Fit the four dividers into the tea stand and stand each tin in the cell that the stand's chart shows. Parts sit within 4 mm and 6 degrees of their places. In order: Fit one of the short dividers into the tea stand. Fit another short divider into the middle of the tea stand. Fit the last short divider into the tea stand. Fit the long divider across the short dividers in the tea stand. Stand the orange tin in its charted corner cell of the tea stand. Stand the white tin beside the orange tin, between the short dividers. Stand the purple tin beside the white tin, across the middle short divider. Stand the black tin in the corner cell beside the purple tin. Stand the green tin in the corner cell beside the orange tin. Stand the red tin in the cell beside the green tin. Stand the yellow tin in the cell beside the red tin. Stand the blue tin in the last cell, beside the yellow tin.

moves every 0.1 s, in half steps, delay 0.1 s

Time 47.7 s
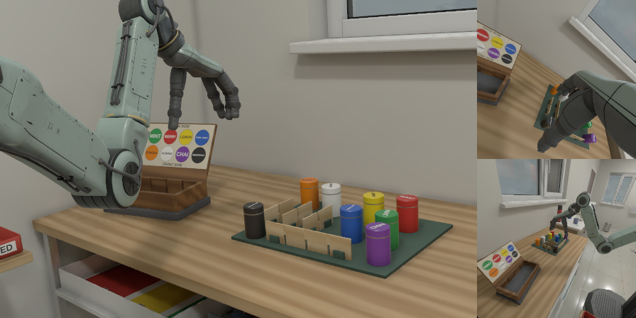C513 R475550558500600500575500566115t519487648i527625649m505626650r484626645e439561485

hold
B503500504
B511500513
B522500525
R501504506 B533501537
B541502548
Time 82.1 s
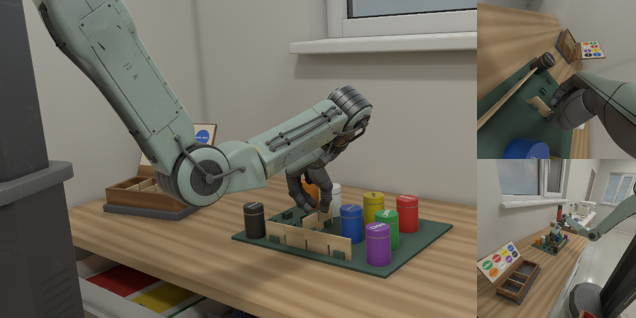C513 R534603552521595523426500567017t520538649i530574649m508574650r486548580e476559477

R498524499t500505500i500496500m500495500
R500514500t500504500i500496500m500495500
R500506500t500504500i500496500m500495500
Rt500504500i500496500m500495500
Rt500504500i500496500m500495500
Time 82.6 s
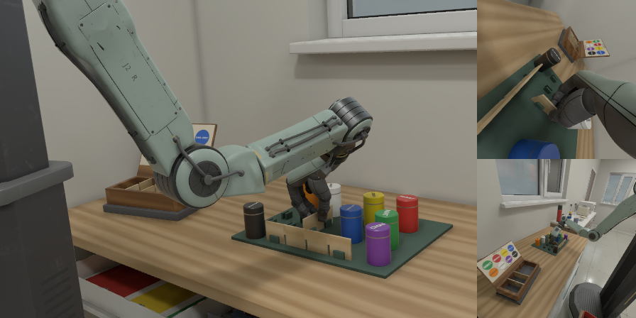C513 R534608552521595523426500567003t520545649i531568650m509566650r486548580e475559477

Rt500499500i500496501m499500500
Ri500496500
R500492500t500506498i500499499m499496498
R500480500t501515496i499496498m500492497r500500497
R500458500t502522492i498493496m500489495r500500496
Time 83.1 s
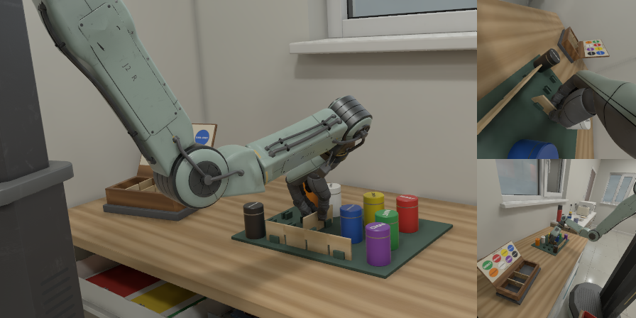C513 R534606552521595523426500567001t520545649i531565650m508565650r486548580e475560477

R500444500t502522492i498491496m499489495
R500448500r500500497
R500460500t502519493i498490496m498488494r500500497
R500478500r500500497
Rr500501497
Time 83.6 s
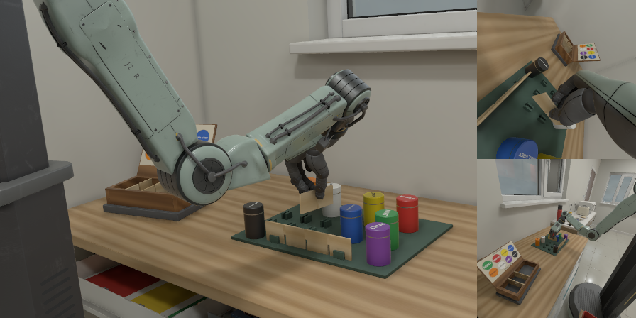C513 R534594552521595523426500567000t520547648i531566650m508564650r486548574e477559478

Rr500501497
hold
R499498502r500501497
R494482505500498500500
R483464512500496500500
R458460529500494500500r500502498
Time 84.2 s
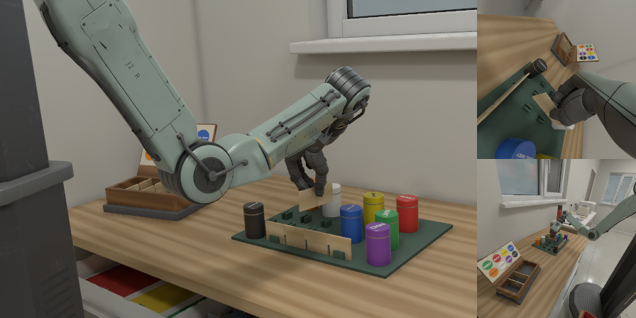C513 R533592553521595523425500567000t520547648i531566650m507564650r486550569e477558478

R434468548503494500500
R418482558503492500500
R413494562502492501500
R413500562502492501500
R414502560503492500500
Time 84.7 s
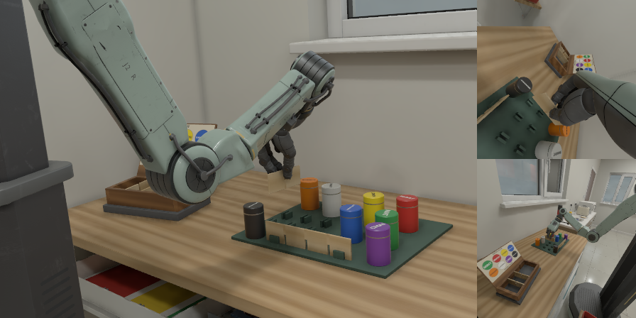C513 R515585565520595525421500562000t520547648i531566650m507564650r486552567e471560483

R414500560503492500500
R413500562503492500500
R413500562503492500500
R414500560503492500500
R414500560504492501500
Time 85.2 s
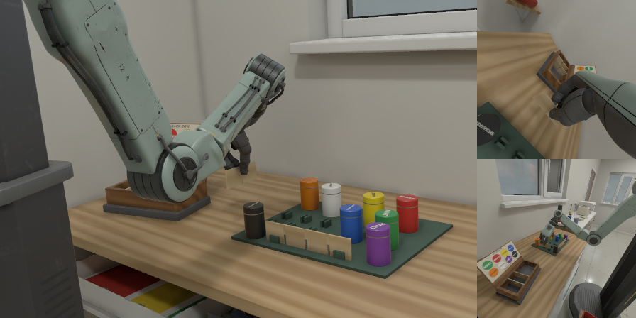C513 R491586583519594528417500556000t520547648i531566650m507564650r486552567e462560488

R414500560504492501500
R413500562503492500500
R413500562503492500500
R413500562503492500500
R415500559504492501500
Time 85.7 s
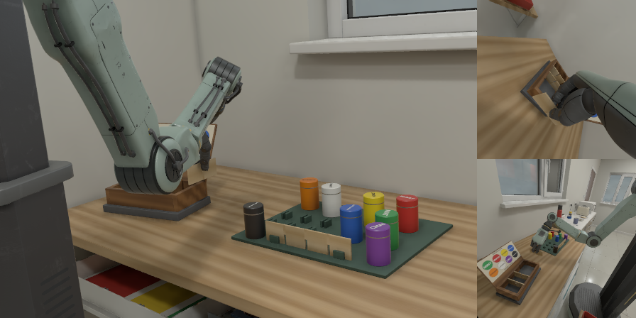C513 R469586598517594531413500550000t520547648i531566650m507564650r486552567e455559496

R423502555504492501500
R435506546503492500500
R456512532
R475518519502498501500
R488520509502498501500
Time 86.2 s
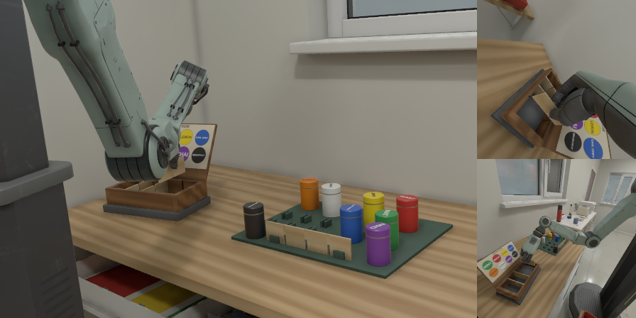C513 R448587614516593534410500544000t520547648i531566650m507564650r486552567e449555505

R498514503
R501508498
hold
hold
hold
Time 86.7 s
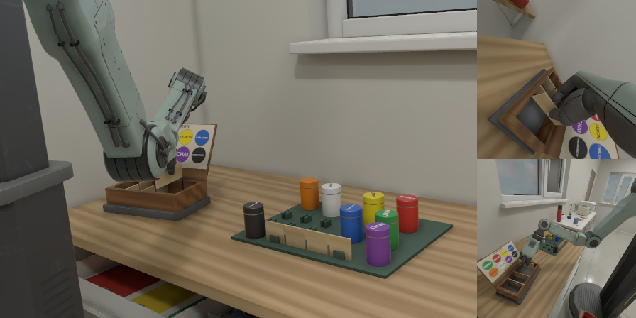C513 R446591615515593534410499543000t520547648i531566650m507564650r486552567e449555505

hold
R502506501
R502512501
R502510501
R500508500
R500506500
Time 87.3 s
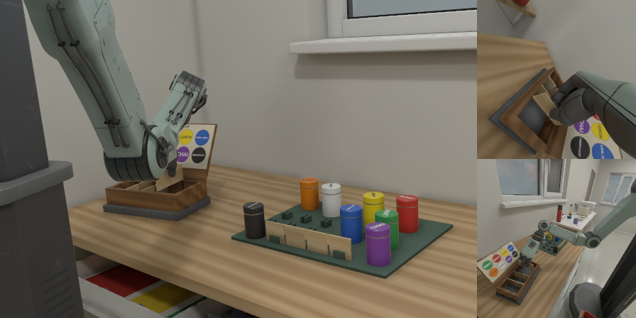C513 R446592615515593534410499543000t520547648i531566650m507564650r486552567e449555505

R498508499
R500508500
R500508500
R500506500
hold
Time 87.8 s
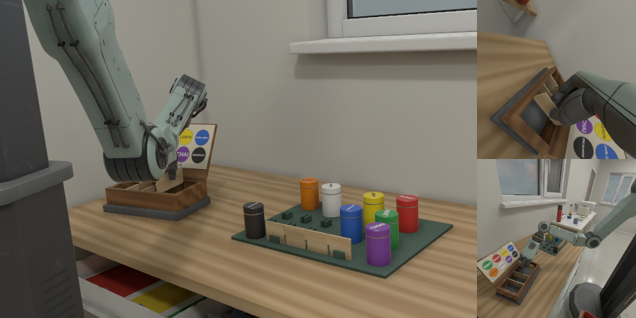C513 R446595615515593534410499543000t520547648i531566650m507564650r486552567e449556504

hold
hold
hold
R500508500
R500520500503500500500
R500528500
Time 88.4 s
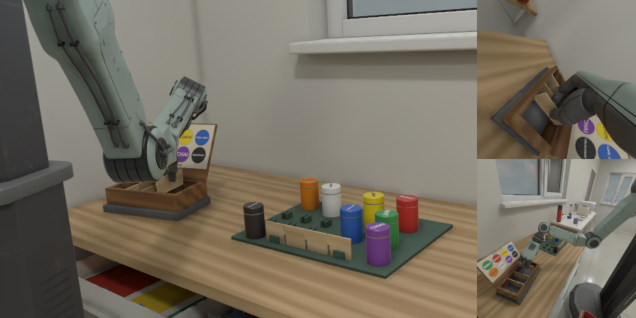C513 R446596615515593534410499543000t520547648i531566650m507564650r486552567e449556504

R500530500
R500526500
R500522500
R500516500
R500510500
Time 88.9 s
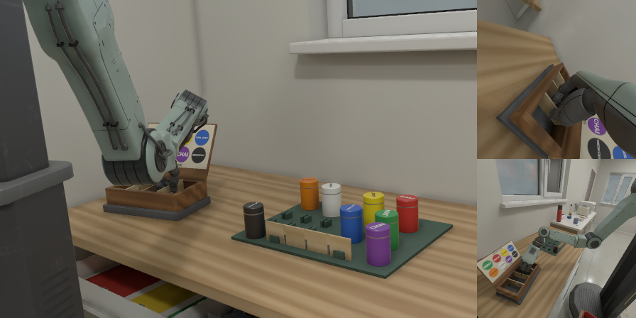C513 R446604615515592535410499543000t520547648i531566650m507564650r486552567e449556503

R500504500
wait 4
Rt501509497i499495498m500494497
R500500500t500501500i500499500m500499500
Rt500499500i500501500m500501500
Ri500501500
